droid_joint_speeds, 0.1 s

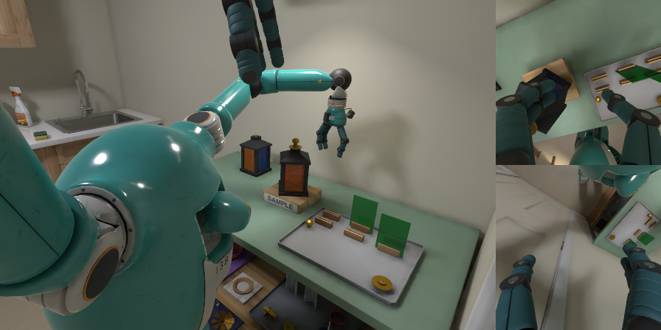R joints -6 146 82 88 -38 115 152, 238 -178 550, 24 0 -97, 0 100 0, 126, tips 0 -75 146, 12 74 147, -12 74 147. L joints 105 101 -90 91 -73 93 -44, 409 501 231, -1 0 -100, 56 -83 -1, 70, tips 0 44 145, 12 -43 146, -12 -43 147. Torso joints 478. Base. Camera 275 -481 561, -15 91 -38, 99 16 0

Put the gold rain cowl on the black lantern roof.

[0.00, 0.00, 0.00, 0.00, 0.00, 0.00, -0.01, 0.00, 0.000, 0.000, 0.000, 0.000, 0.000, 0.000, 0.000, 0.000, 0.000, -0.01, -0.04, 0.01, 0.01, -0.01, -0.01, 0.01, 0.44, 0.000, 0.000, 0.000, 0.000, 0.000, 0.000, 0.000, 0.000, 0.000, 0.000, 0.000, 0.000, 0.00]
